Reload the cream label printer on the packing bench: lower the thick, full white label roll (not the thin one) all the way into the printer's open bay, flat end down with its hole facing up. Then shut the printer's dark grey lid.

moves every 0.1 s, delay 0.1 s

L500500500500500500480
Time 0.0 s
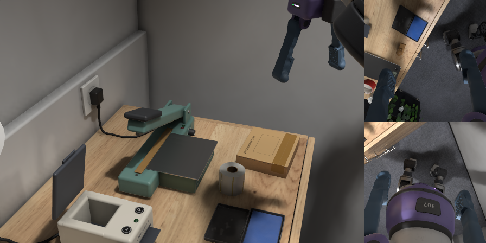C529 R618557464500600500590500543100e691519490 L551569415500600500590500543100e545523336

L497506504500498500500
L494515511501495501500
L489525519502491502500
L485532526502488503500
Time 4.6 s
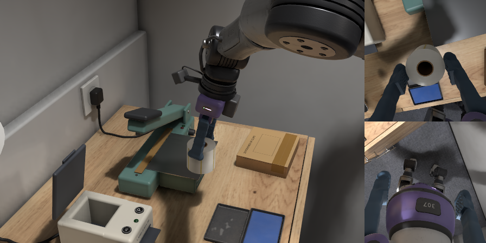C529 R618557464500600500590500543100e691520490 L504619433481598507534499594056e534529360

L459500469
L459500468
L459501468
L460503468e499514487
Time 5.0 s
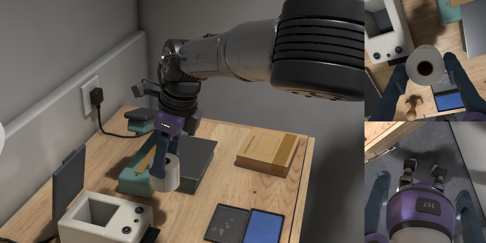C529 R618557464500600500590500543100e691520490 L486619419481598507534499594056e533537349

L461505469e499513491
L467505474e499512494
L475504480
L485502489
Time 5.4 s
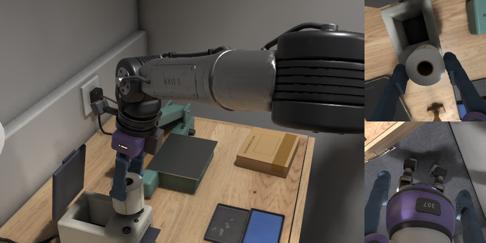C529 R617557464500600500590500543100e691520490 L472621407481598507534500594056e533543346

L494501496
hold
hold
hold
hold
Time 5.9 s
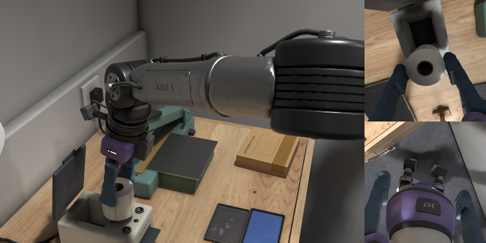C529 R618557464500600500590500543100e691520490 L470622406481598507534500594056e533543346

L491500504
L481500507500499500500
L475502508
L475503510
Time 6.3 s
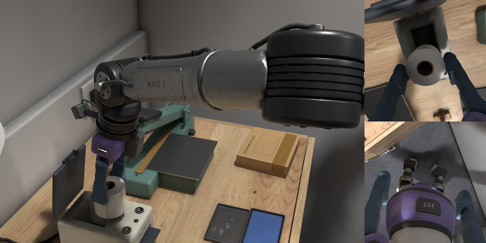C529 R617557464500600500590500543100e691520490 L463622409481598507533500594056e531543354

L483507507
L491511504
L497512501
L499513500
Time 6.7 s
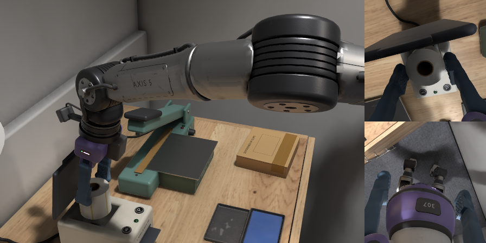C529 R617557464500600500590500543100e691520490 L458627411481598507533500594056e529544362

L500518499
L500521500
L500518500
L500512500
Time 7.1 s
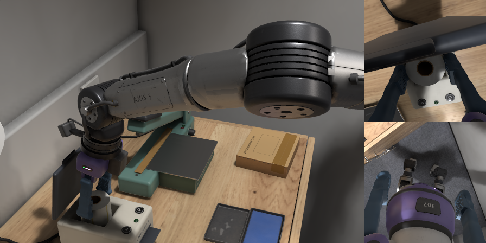C529 R617557464500600500590500543100e691520490 L458635411481598507533500594056e528547364

L501506500
hold
L500500499
hold
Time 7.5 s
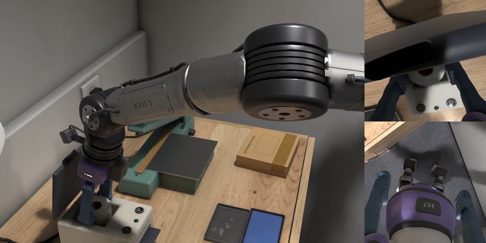C529 R618557464500600500590500543100e691520490 L458636411481598507533500594056e528548365

hold
hold
L500500500500500500511
hold
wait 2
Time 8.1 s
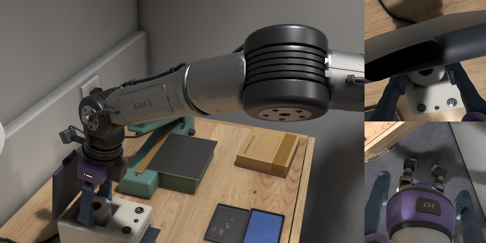C529 R618557464500600500590500543100e691520490 L458636411481598507533500594067e528548365

hold
hold
L500487501501500502500
L499473501502500505500
L499460500502500507500
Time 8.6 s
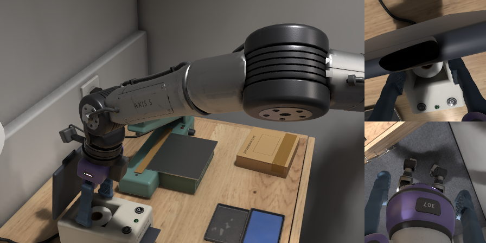C529 R617557464500600500590500543100e691520490 L458633411478597508533500594067e529546361

L498452500503500508500e508484473
L496448502503500509500
L492451503503500509500
L481464506502500506500
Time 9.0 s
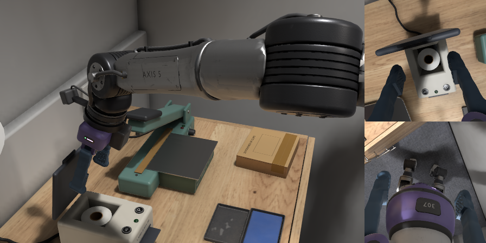C529 R618557464500600500590500543100e691519490 L457611411466593512534500594067e532540350

L471479510501500503500
L466494513
L468505513
L481517508
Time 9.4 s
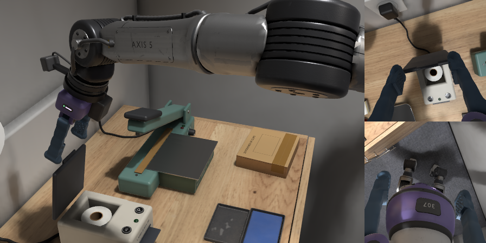C529 R618557464500600500590500543100e691519490 L444604415462592513534500594067e530540366

L496523502
L512518495
L524510490
L531508489
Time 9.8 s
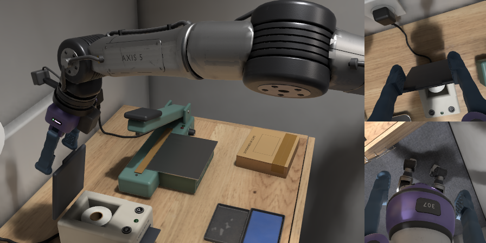C529 R617557464500600500590500543100e691519490 L445612415462592513534500594067e530541361

L534513488
L533520489e507507466
L530525490
L525529492
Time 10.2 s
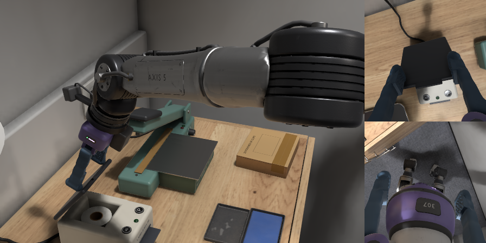C529 R618557464500600500590500543100e691520490 L459619410462591514534500594067e533544346

L519531494
L512527495
L506521497
L503516499
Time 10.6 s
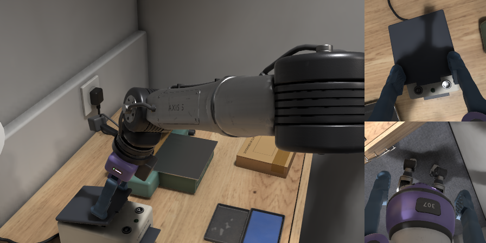C529 R618557464500600500590500543100e691520490 L466631408462591514534500594067e533548343

L502514499
L502513499
hold
hold
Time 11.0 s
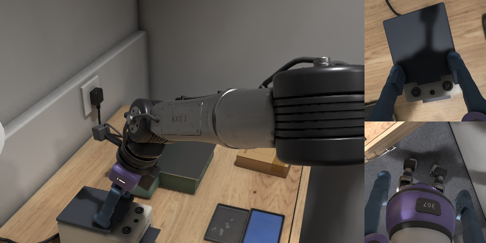C529 R618557464500600500590500543100e691519490 L467634408461591514534500594067e533549343

L501498499
L502486499
L504471499
L510461497
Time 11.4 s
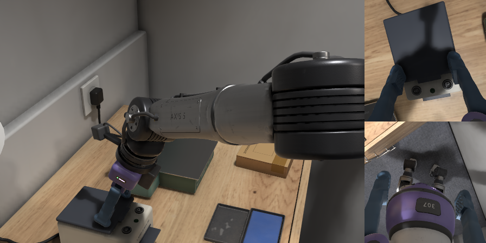C529 R617557464500600500590500543100e691520490 L467630408462592514534500594067e534543343

L517460494e515457496
L521464492e519457494
L519472492e517469493
L514481494
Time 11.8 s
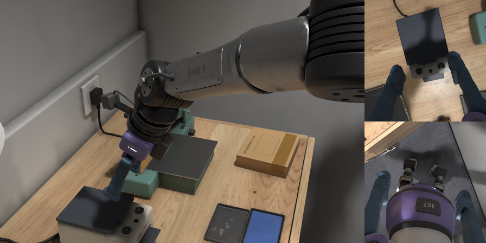C529 R618557464500600500590500543100e691520490 L475613405461591514534500594067e541526340

L507491497
hold
hold
hold
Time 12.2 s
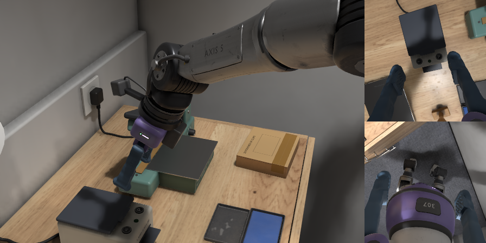C529 R618557464500600500590500543100e691520490 L478610404462591514534500594067e543523339

hold
hold
hold
hold
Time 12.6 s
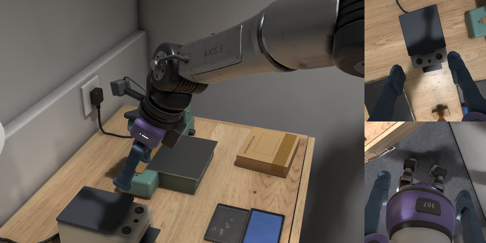C529 R618557464500600500590500543100e691520490 L478610404462591514534500594067e543524339

hold
hold
hold
hold
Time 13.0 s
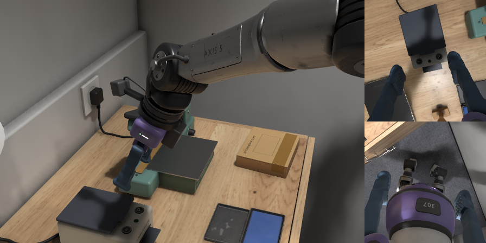C529 R618557464500600500590500543100e691520490 L478610404462591514534500594067e543524339

done
